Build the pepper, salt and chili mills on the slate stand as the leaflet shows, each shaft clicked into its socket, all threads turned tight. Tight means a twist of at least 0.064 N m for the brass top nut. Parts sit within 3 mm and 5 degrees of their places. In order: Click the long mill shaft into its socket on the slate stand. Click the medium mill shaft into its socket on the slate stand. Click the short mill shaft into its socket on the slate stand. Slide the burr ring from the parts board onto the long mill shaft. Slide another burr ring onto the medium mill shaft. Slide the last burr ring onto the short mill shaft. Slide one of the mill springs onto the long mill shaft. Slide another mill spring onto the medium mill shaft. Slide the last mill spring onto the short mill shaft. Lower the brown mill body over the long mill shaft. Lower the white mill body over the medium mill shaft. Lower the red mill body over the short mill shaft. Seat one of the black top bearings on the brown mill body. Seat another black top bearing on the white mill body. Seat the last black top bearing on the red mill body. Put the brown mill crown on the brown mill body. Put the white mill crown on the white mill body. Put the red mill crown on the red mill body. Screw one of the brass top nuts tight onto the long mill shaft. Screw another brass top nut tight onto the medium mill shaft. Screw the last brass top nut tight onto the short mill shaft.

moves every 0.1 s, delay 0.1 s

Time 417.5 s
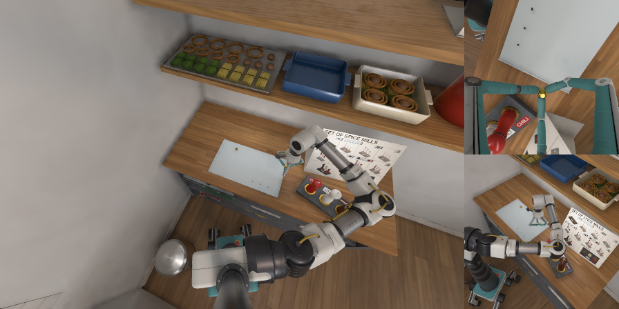C562 R576724346500600500542500591013t500488667i512507667m489506667e632664282

R549476460
R550475461
R550475461
R552476462
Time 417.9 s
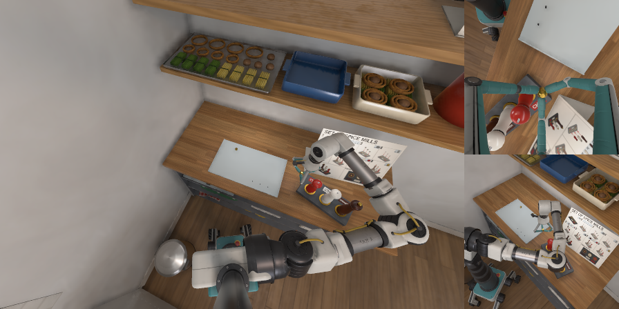C562 R593716333500600500542500591013t500488667i512507667m489506666e639654261

R552477463
R553479463e498476438
R553482463
R552487463t500505498m507498497
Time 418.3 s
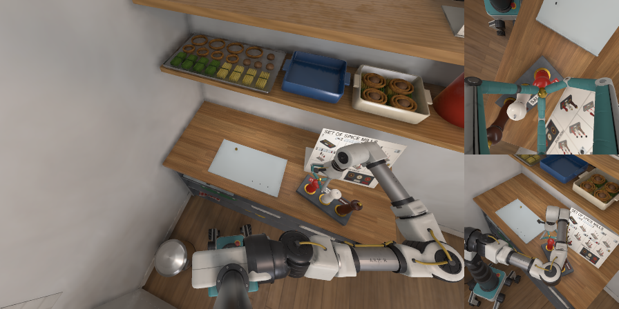C561 R611709321500600500542500591013t500488667i512507667m489506666e640644240

R550491465
R540496470
R530499477
R517502487500500499500
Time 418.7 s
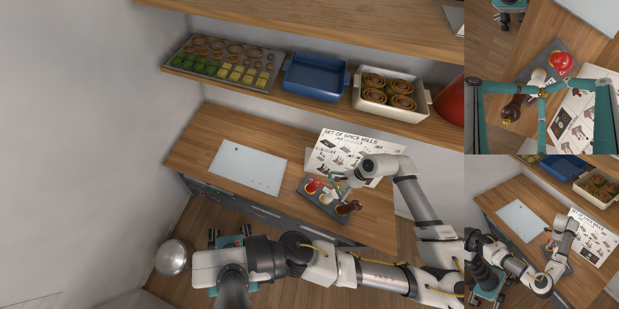C561 R625707311500600500542500591013t500489667i512507667m489507667e637638223

R507503494
R501504498
R499504500
R499503500
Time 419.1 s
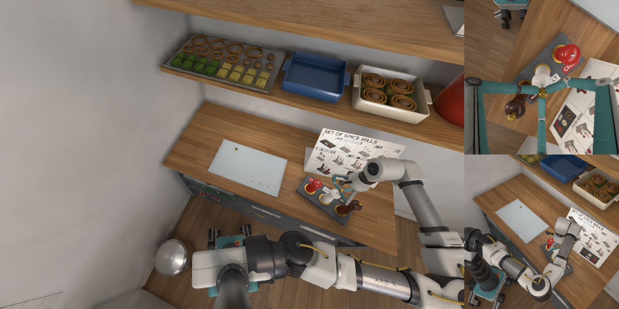C561 R630708307501600500542500591013t500489667i512507667m489507667e635637218

R499502500
hold
R498500499
R498500499
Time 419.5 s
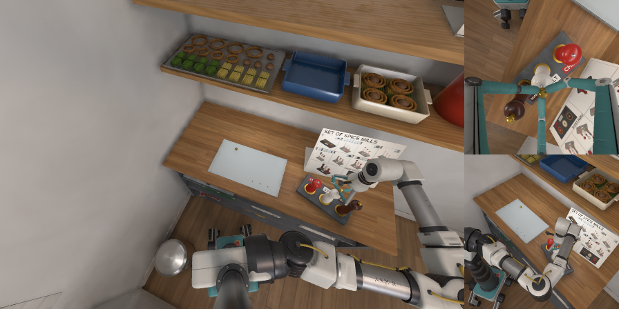C561 R630709308501600500542500591013t500489667i512507667m489507667e636637219

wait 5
R498498500
hold
hold
hold
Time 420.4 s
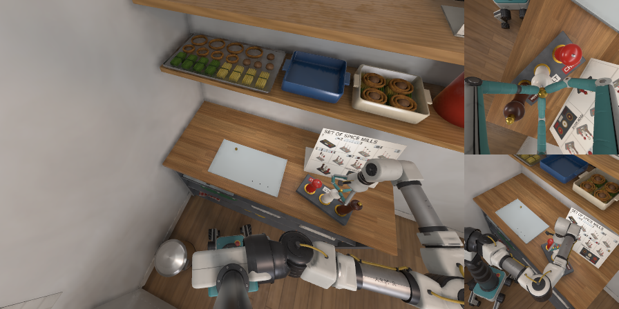C561 R630709308501600500542500591013t500489667i512507667m489507667e636637219

R499503499
R499507499501500501500
R500509499
R499507499
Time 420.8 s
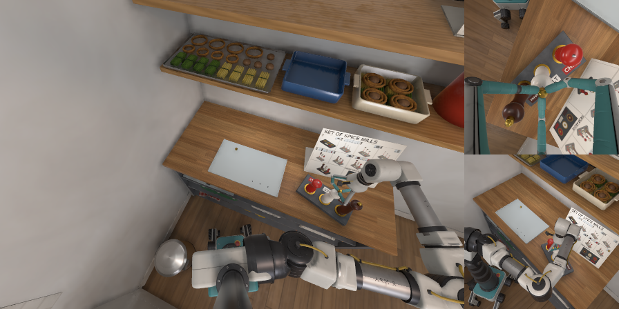C561 R630711308500600500542500591013t500489667i512507667m489507667e636637218

R499506499e501505499
R499505499
R499505499
R499505499
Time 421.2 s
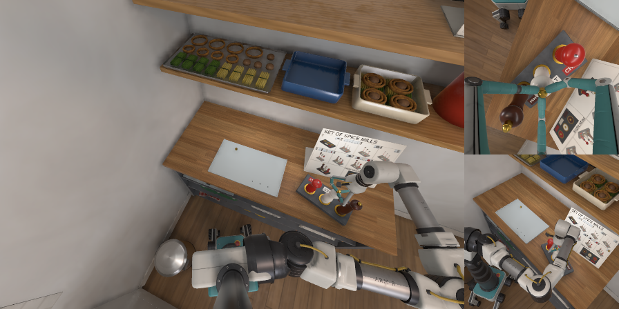C561 R630714308500600501542499591013t500489667i512507667m489507667e636638218

hold
hold
hold
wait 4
R498501500500524500500t500503498i493496496m506497497
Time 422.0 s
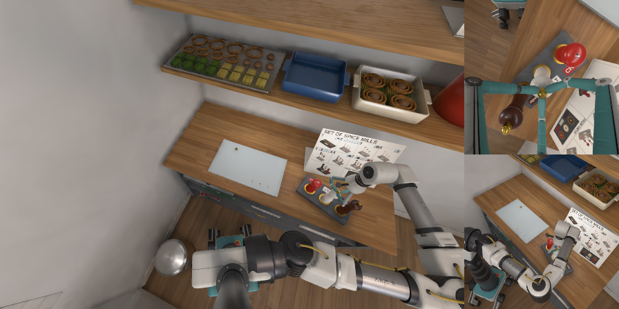C561 R630715308500600501542499591013t500489667i512507666m489507667e636638218

R497501500500548500500i494497497m505498498
R497500500500567500500t500502499m504498498e499494501
R497500500500572500500
R498500500500574501500i495498498m504498499e500498501
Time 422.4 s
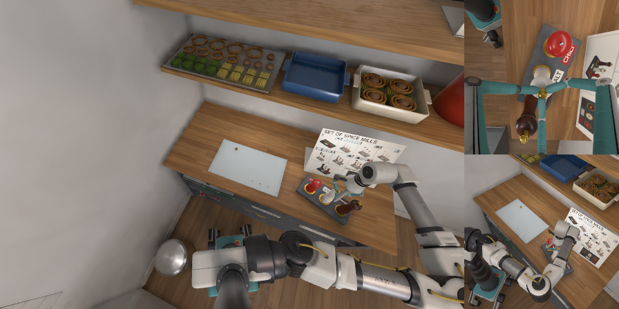C561 R630715308500600501582499558013t500489667i512507666m489507667e636637218

R498500501501574501500t500502500
R498500501501575501500t500501500
R498500501500575500500m503498499
R498500501500575500500i496498498e499494503
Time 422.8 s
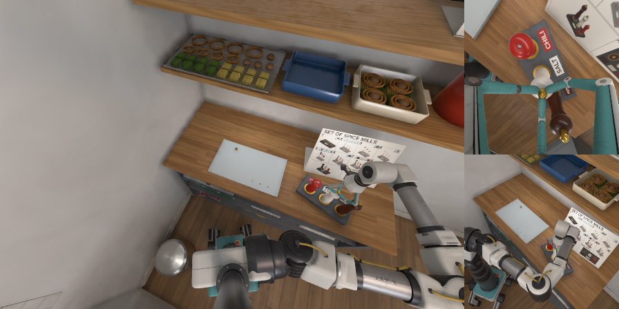C561 R630715308500600501597500475013t500488667i512507666m489507667e635635219

R499500501500574500500
R499500500501574500500
R499500500501574501500e498492502
R499499500500575501500
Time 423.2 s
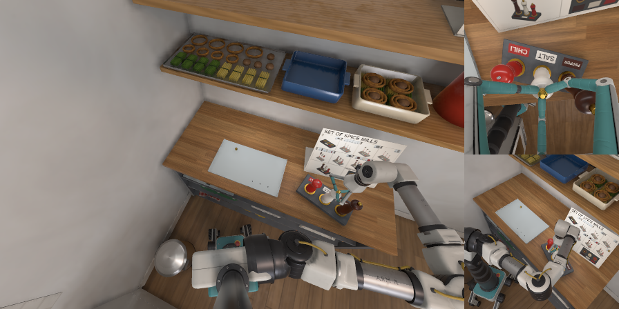C561 R630715308500600501554500416013t500488667i512507666m489507667e635632219

R500500500500575501500e500496503
R500500500500575500500
R500500500500574500500
R500499499500574500500
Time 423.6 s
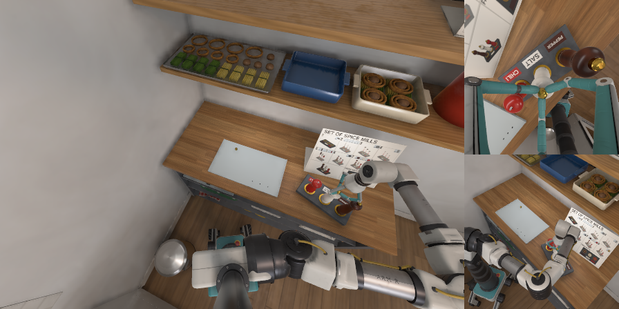C561 R630715309500600501460501409013t500488667i512507666m489507667e634630220

R500499499500574500500e498492501
R500499499501574500500
R499499499501574500500
R499499499501573501500
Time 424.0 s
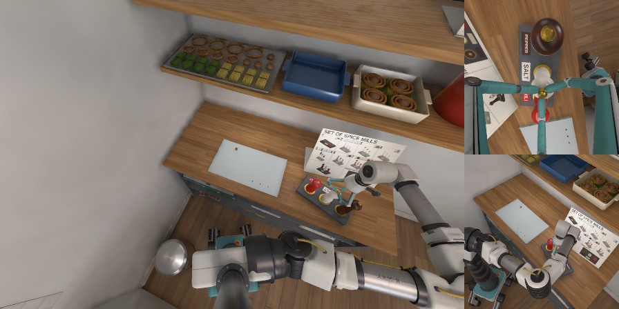C561 R631715308500600501404501471013t500488667i512507666m489507667e633627220

R499500499500573501500e497488503
R499500498500574501500
R498499498500574501500
R498499498500574500500t500503498i496499499e495487504
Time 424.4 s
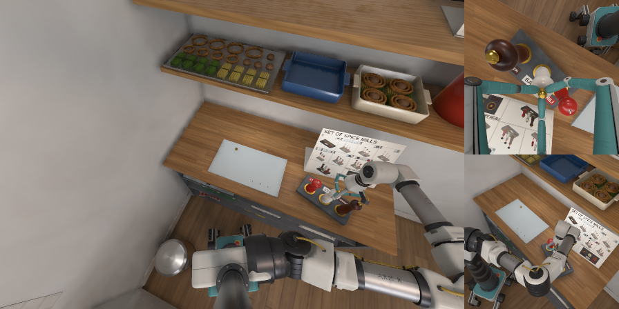C561 R631715308500600501416500554014t500488668i512507666m489507667e632622220

R498499499500570500500
R498500499500550500500
hold
hold
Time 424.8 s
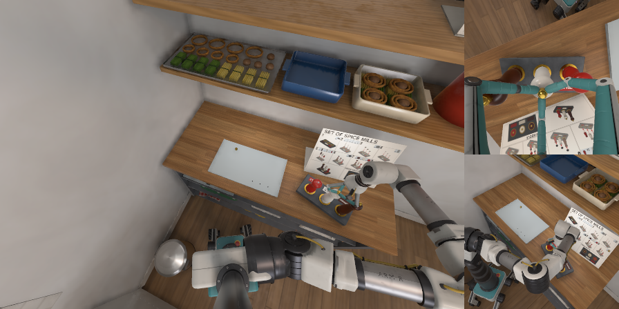C561 R630715308501600500470500595013t500488667i512507666m489507667e630616221

R499499500500502500500
hold
hold
hold
R499499500500499500500t500501499i498499499m502499499
